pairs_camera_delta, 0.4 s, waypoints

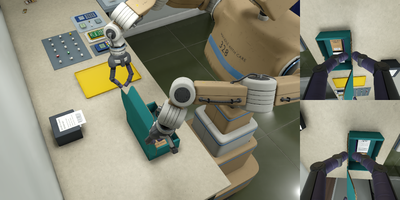R -111 -66 1124, 7 80 60, 89 -32 32, 6, tips 0 -12 146, 0 11 147. L 24 142 958, -16 44 88, -89 32 -32, 6, tips 0 12 146, 0 -11 146. Base. Camera 1053, 2 -63 -78

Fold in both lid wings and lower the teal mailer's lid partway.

R: position x=-6 y=+27 z=+32 rotation rx=+0.0 ry=-1.2 rz=-1.1 grip=-1 index index_x=+0 index_y=+0 index_z=+0 | L: position x=-3 y=+32 z=+28 rotation rx=-0.2 ry=+0.0 rz=+0.7 grip=-1 thumb thumb_x=+0 thumb_y=-1 thumb_z=-1 index index_x=+0 index_y=+0 index_z=+0 | base forward=+0 left=+0 turn_left=+0.0
